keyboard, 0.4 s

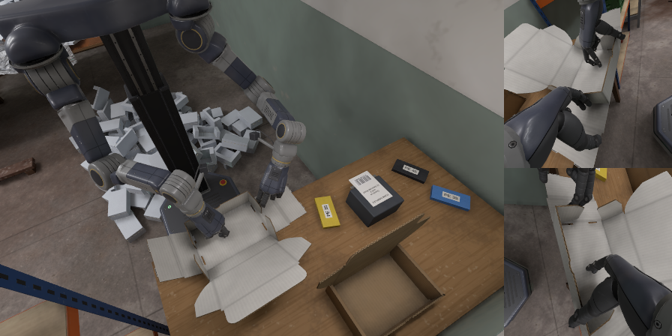R -204 766 363, -38 92 14, 86 40 -33, 95, tips 17 -12 123, 23 96 127, 6 99 125, -10 41 59, -22 41 54. L -15 760 474, -14 98 14, 36 -8 93, 60, tips 15 -9 125, 24 -83 126, 6 -84 125, -10 -40 66, -21 -39 59. Base. Camera 1643, -6 79 61, 100 8 0

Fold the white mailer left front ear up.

R> x15 L> a32 r2 s26 i8 e4 l3 index 0 -1 -1
